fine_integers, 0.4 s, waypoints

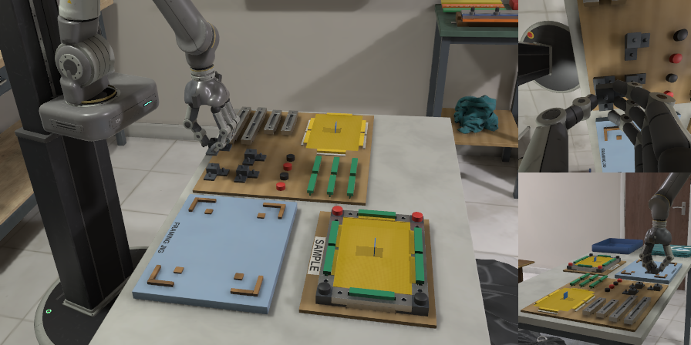R 391 70 116, 3 2 -100, 99 16 4, 25, tips 0 -23 175, 30 22 177, 0 25 178, -30 17 176. Camera 1164 -1023 782, -43 75 -50, 88 48 -5
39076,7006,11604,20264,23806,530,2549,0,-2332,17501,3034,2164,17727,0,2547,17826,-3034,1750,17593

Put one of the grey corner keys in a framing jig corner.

44332,-6767,9419,20162,23673,667,1068,0,-1435,17198,3034,1701,17599,0,1688,17594,-3034,1730,17582
